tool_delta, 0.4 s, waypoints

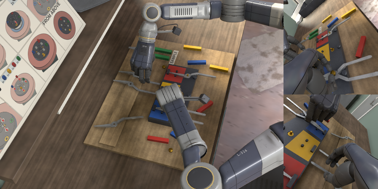R -29 1041 946, 0 100 0, -31 0 -95, 18, tips 15 30 124, 24 63 125, 7 63 125, -10 40 66, -21 39 59. L 61 1045 791, 0 100 0, -6 0 -100, 2, tips 18 -34 106, 18 -57 109, 6 -45 65, -10 -42 58, -22 -41 52. Base. Camera 1094, -4 77 64, 100 5 0

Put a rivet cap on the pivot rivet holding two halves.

R500500500500500500501t500499501i500500500m500500500r500500499l499500500 L498501502501500501498t500497498i501504498m500500500r500501501l501501501 B500501500
